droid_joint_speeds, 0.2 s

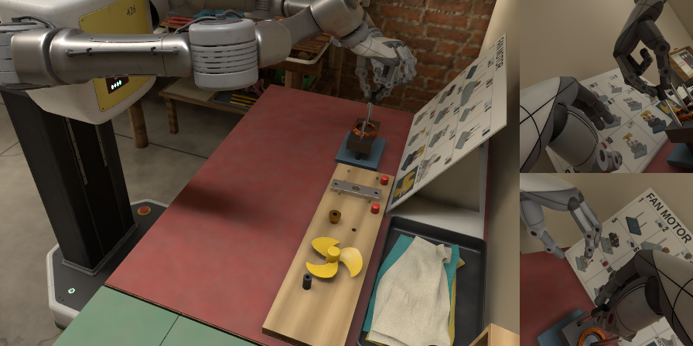R joints 100 17 -85 88 61 -66 72, 660 210 146, 6 -5 -100, 88 47 3, 6, tips 17 38 134, 26 61 135, 7 61 135, -11 45 63. L joints 26 68 -18 102 124 -27 -43, 690 325 119, 45 -58 -69, -54 43 -72, 39, tips 14 -23 134, 25 -79 136, 7 -79 135, -11 -80 132. Torso joints 564. Base. Camera 785 -778 677, -30 72 -63, 92 39 1

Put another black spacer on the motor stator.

[-0.02, 0.00, -0.01, 0.01, -0.03, 0.01, 0.01, 1.00, 0.000, 0.000, 0.000, 0.000, 0.000, 0.000, 0.000, 0.000, 0.000, 0.000, 0.000, 0.000, 0.00, 0.00, 0.00, 0.00, 0.00, 0.00, 0.00, 0.62, 0.000, 0.000, 0.000, 0.000, 0.000, 0.000, 0.000, 0.000, 0.000, 0.000, 0.000, 0.000, 0.000, 0.000, 0.000, 0.00]
